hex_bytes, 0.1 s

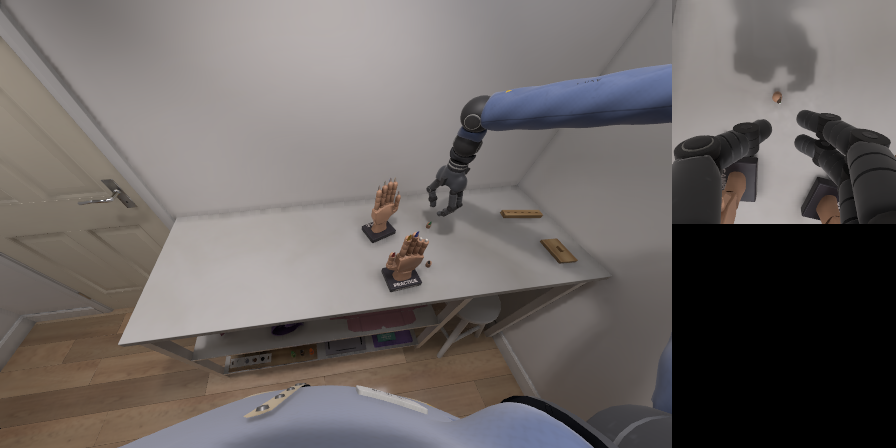R 400 613 636, 0 100 -2, 48 -1 -88, 26, tips 0 -25 177, 15 23 178, -15 24 178. Base. Camera 1607, 0 75 67, 100 1 0

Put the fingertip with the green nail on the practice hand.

8407DB8EF8047F9888D3F800800800800800800800800800800800800
